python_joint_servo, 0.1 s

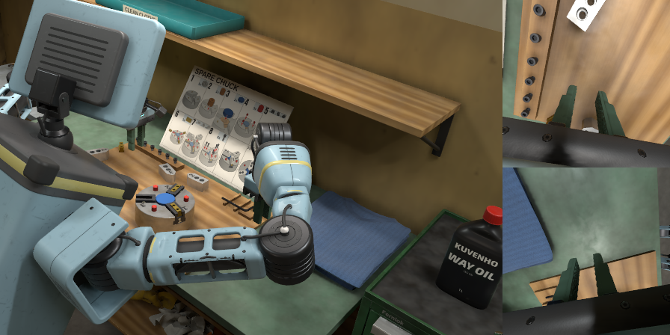R joints 143 57 -93 106 -75 101 -37, 480 -302 160, 0 -1 -100, -100 3 0, 22. L joints 127 45 -86 94 95 -98 -33, 547 257 91, -1 0 -100, -99 -12 1, 28. Torso joints 347. Base. Camera -377 -901 893, 69 52 -50, 65 -75 11
right.servo_j([2.493, 0.991, -1.627, 1.857, -1.301, 1.768, -0.653])
right.gripper.move(0.022)
left.servo_j([2.220, 0.794, -1.508, 1.647, 1.659, -1.703, -0.584])
left.gripper.move(0.028)
torso.move(0.347)
base.move(0.000, 0.000, 0.000)

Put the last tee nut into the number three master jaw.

right.servo_j([2.479, 0.993, -1.634, 1.861, -1.309, 1.755, -0.655])
left.servo_j([2.180, 0.854, -1.497, 1.589, 1.624, -1.701, -1.029])
torso.move(0.353)
